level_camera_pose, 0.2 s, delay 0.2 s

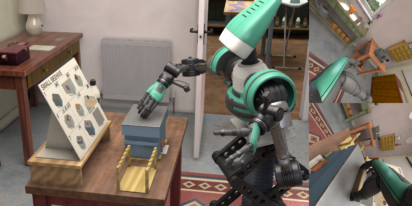R -34 763 1885, -56 82 9, -18 -2 -98, 85, tips 16 -2 125, 21 97 125, 5 98 125, -12 92 122, -27 93 108. L 207 618 1242, -98 17 -14, -20 -39 90, 96, tips 15 12 123, 21 -106 124, 4 -106 125, -13 -107 122, -28 -104 102. Base. Camera 952, 0 36 93, 100 0 0
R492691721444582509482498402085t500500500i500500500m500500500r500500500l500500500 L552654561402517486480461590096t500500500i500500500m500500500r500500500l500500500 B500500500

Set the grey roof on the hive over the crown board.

R492694721444583508482498402070t501529501i499482502m500487500l500501500
